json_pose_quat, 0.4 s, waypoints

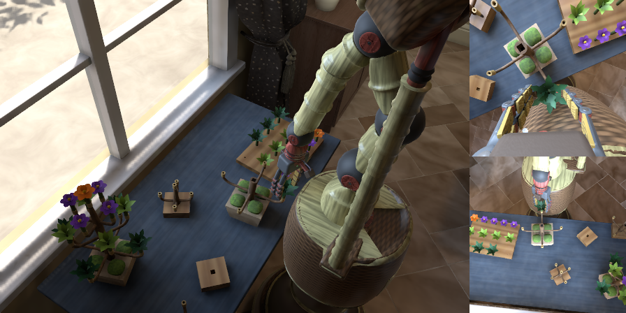R 244 -8 230, 4 0 -100, -33 -94 -1, 70. Base. Camera -83 839 1390, 36 -56 -75, -82 -56 3
{"arm": {"position": [0.244, -0.008, 0.230], "rotation": [0.003, -0.985, 0.169, -0.022], "gripper": 0.070}, "base": [0.000, 0.000, 0.000]}

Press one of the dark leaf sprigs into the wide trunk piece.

{"arm": {"position": [0.253, -0.006, 0.235], "rotation": [-0.001, -0.986, 0.169, 0.004], "gripper": 0.089}}
